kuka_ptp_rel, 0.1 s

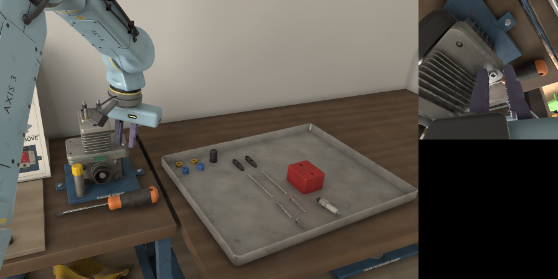R joints 23 37 -10 93 0 63 -30, 545 -243 104, 4 14 -99, -48 -87 -14, 18. Torso joints 476. Base. Camera -201 -146 507, 81 -33 -48, -36 -93 3

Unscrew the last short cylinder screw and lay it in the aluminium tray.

PTP_REL {A1 -2.28, A2 0.39, A3 -3.47, A4 -0.11, A5 2.16, A6 0.56, A7 10.43}
GRIP(17.5)
